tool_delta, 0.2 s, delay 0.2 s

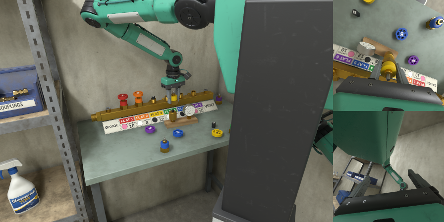R 326 277 664, -75 -60 28, 58 -41 70, 110. L 23 463 1046, 0 100 0, -83 0 -55, 38. Base. Camera 609, -1 45 89, 100 2 0

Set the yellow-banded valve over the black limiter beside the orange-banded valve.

R500500500500500500500 L410519472500499481490 B500500500
